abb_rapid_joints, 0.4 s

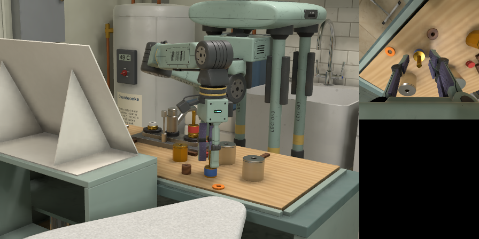R joints 11 109 -89 75 -72 96 105, 751 277 61, 0 0 -100, -65 -76 0, 47. Torso joints 573. Camera 1732 893 412, -79 -57 -22, -59 81 2
MoveAbsJ [11.2,108.9,-88.9,74.6,-72.1,95.7,105.0], vmax, fine, tool0;
g_MoveTo 47.3;
Set_torso [573.2];

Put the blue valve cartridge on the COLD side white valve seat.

MoveAbsJ [11.6,107.2,-90.1,76.4,-73.3,93.5,105.7], vmax, fine, tool0;
